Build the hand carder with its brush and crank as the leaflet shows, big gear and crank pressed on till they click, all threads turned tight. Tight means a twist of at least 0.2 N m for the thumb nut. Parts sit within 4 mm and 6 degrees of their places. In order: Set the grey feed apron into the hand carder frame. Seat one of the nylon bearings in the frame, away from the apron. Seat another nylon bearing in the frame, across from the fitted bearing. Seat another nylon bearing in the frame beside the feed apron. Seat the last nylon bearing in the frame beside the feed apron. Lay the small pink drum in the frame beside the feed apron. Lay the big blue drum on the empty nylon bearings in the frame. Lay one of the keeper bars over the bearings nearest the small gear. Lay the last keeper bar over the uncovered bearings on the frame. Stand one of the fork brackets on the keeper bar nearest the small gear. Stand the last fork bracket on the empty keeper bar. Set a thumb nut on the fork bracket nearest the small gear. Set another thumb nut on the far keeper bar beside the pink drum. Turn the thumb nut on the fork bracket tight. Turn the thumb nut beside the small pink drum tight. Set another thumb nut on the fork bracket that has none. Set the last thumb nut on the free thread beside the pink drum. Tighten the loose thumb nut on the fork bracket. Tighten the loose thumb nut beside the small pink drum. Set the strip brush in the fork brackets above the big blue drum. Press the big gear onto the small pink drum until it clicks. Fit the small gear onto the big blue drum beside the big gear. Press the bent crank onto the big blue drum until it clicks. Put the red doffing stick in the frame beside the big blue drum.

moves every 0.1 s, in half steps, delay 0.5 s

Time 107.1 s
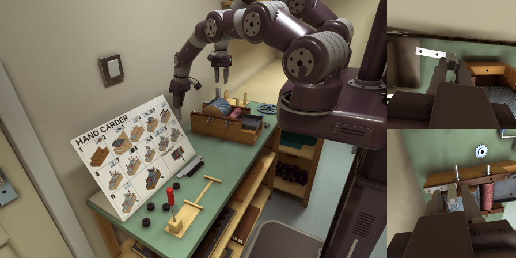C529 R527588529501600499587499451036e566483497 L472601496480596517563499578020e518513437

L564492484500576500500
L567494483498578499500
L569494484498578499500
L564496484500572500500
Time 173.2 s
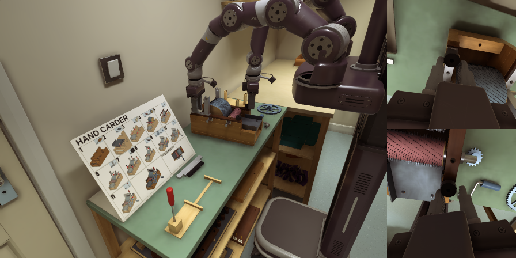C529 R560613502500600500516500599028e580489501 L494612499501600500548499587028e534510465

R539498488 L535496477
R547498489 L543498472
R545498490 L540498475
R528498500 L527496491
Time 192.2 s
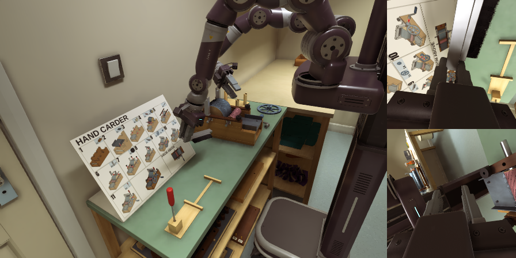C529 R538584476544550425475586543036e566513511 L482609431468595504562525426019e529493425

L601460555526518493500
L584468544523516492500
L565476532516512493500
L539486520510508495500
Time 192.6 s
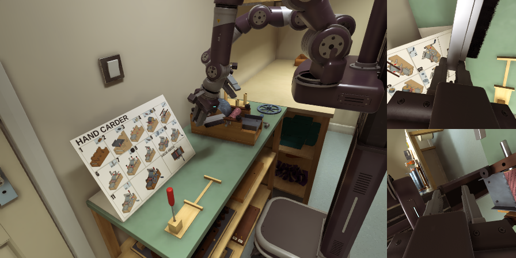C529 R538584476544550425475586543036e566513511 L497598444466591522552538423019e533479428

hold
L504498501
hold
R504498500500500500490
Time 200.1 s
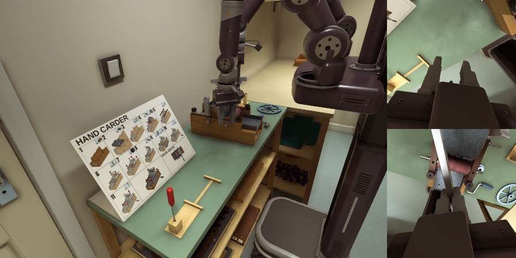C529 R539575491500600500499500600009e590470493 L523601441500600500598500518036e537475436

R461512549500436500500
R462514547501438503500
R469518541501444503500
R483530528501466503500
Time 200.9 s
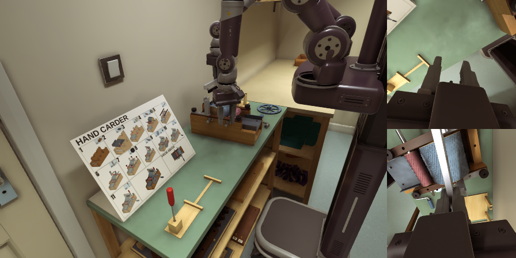C529 R520581511500600500418500557009e578483504 L523601441500600500598500518036e537475436

hold
hold
hold
hold
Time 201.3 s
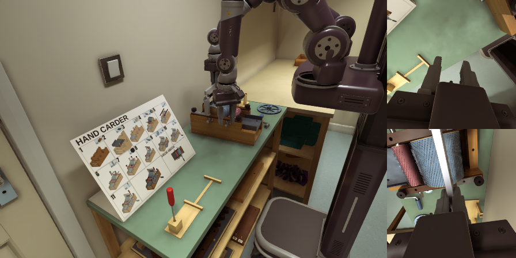C529 R518588514499600501413499549009e574489506 L523601441500600500598500518036e537475436

L502498501
L500498500
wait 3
R503498499498500499500
R501502498496498499500
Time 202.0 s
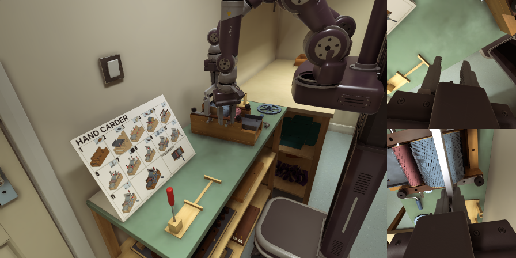C529 R518588513500600501413500549009e574490506 L523601441500600500598500518036e537475436

R501508498
R503510499
R503510499
R503508499499500502500
R503508499
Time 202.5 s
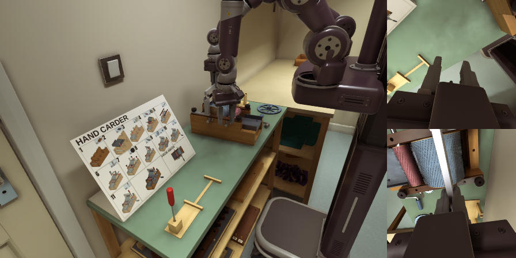C529 R518588513500600500413500549009e574490506 L523601441500600500598500518036e537475436

R504508501
R504510501
R503510499
R503508499
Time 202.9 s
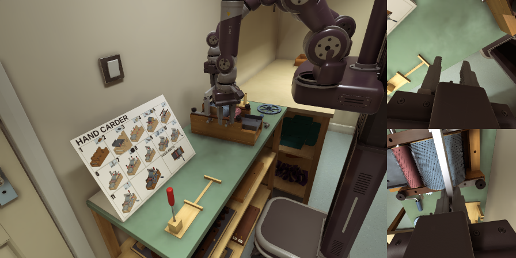C529 R518591513501600499412501548009e573492507 L523601441500600500598500518036e537475436

R502506501
R504506501
R504506500
R504506501
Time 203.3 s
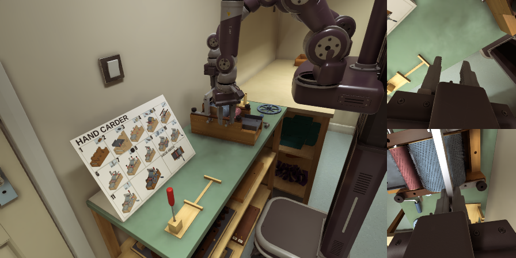C529 R518593513500600499412501548009e572493507 L523601441500600500598500518036e537475436

hold
R502498501500500500500
hold
hold
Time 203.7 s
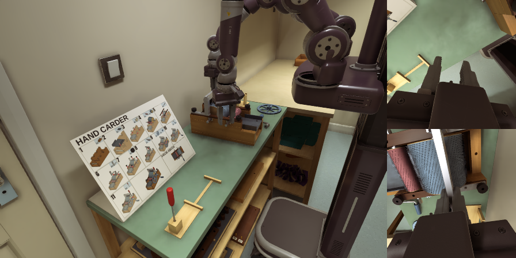C529 R518595513500600498412501548009e572494507 L523601441500600500598500518036e537475436

hold
hold
hold
R504498500501500498519 L506506524503516499500
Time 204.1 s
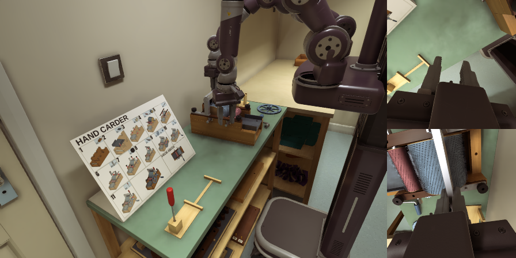C529 R518595513500600498412501548009e572494507 L523601441500600500598500518036e537475436

L510514551507532498500
L514520579512550498500
R504494501 L516524595514562497496
R504470501 L519526600514566497500
R507446503502502501500 L516528595514562497500
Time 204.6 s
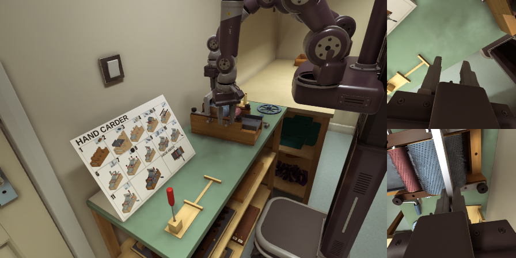C529 R518595513500600498412501548009e572494507 L523601441500600500599500517036e537475436

R538448517503508499500 L514528568512544498500
R574464536504514495522 L511528539507524498500
R601480549506520491500 L506516517504510500500
R612490555507522492500
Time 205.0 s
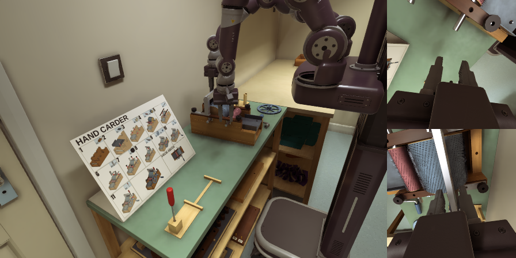C529 R518594513501600498412501548028e572494507 L525606458503600507598498478032e539480444

R617496557507522492500
R618498555508522490500
R617498557508522490500
R617498557508522490500
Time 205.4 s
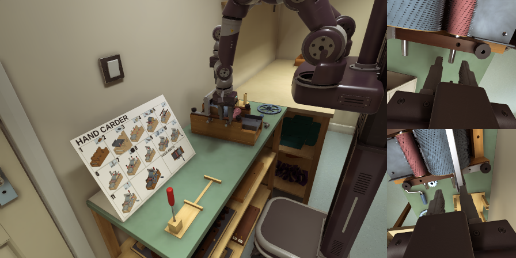C529 R528585518502600501416501554046e578484508 L527613470508599511588498452032e541489451

R617498557508524490500
R618498555508524490500
R618498555508522490500
R618500555508522490500
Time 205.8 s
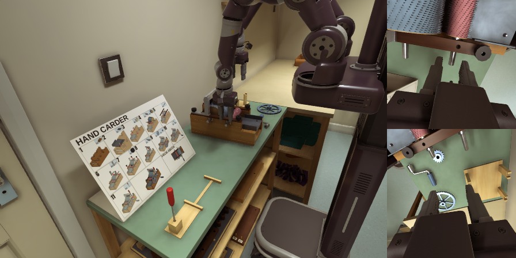C529 R552584531508600506426502568050e588474514 L527613471508599512588499452032e541489451

R616506554508524490500
R611516552508524490500
R589542542507518492500
R564568529505512493500
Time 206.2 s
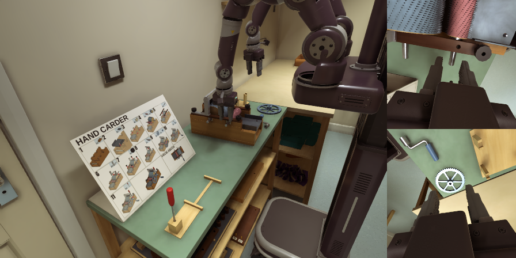C529 R576584544514599509439502579050e599468520 L527613471508599512588499452032e541490451

R535586516 L501500498
R516596504
R507598498
R503598499
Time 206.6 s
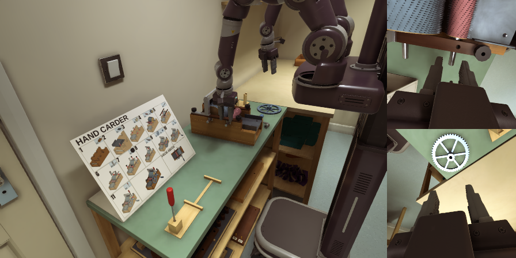C529 R600587555521597511453501588050e608467528 L527613471508599512588499452032e541490451

R501598498
R501594498
R501580498
R501560498
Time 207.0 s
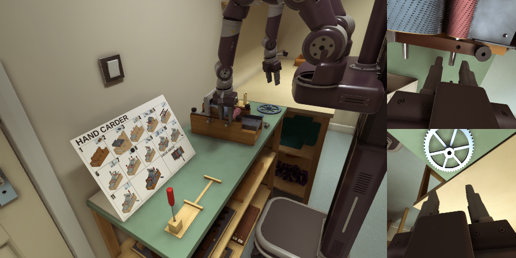C529 R606606559524596511457501590050e604480540 L527613471508599512588499452032e541490451

R501532498
hold
hold
hold
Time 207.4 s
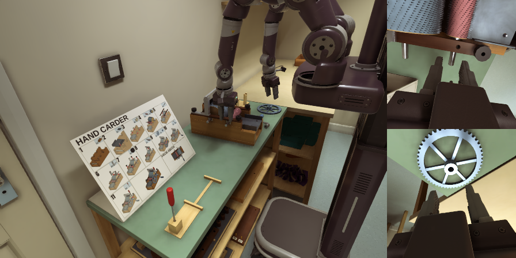C529 R606626559525596511457501590050e599500545 L527613471508599512588499452032e541490451

hold
hold
hold
L501500498
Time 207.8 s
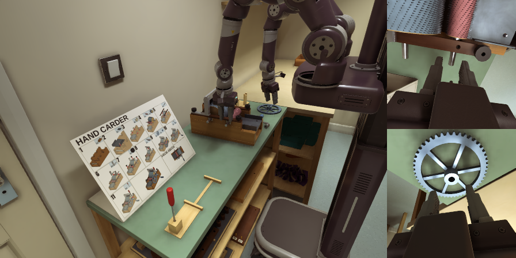C529 R606632559524596512457500590050e599508546 L527613471508599512588499452032e541490451

R500498496
hold
R501500498 L501498498
hold
R500508500499500502490 L501498498
R497526503
R496540505501500503500
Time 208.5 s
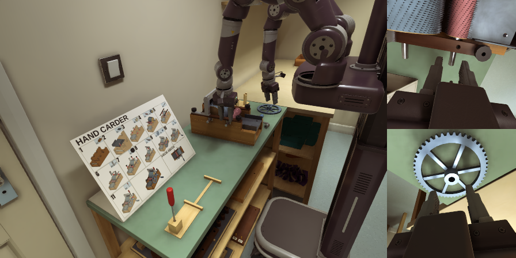C529 R606632559524596512456500590050e599508545 L527613471508599512588499452032e541490451

R497542503
R500530500
R501512498e496514505
R501502496500500500460e496502505
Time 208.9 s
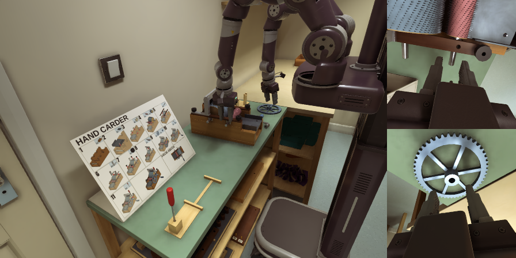C529 R606633559524596511456500590045e599509546 L527613471508599512588499452032e541490451

Re499500502
R500498500
hold
R500484500
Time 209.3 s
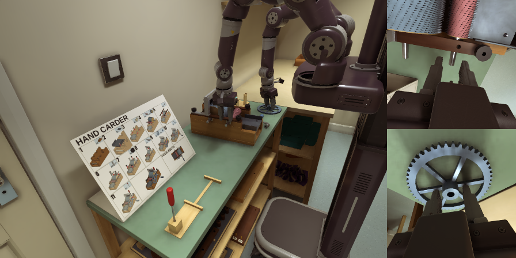C529 R605641560523597512456500590040e598517547 L527613471508599512588499452032e541490451

R501456498
R492434493498498506500
R479424483492496510500
R472438478486494514500
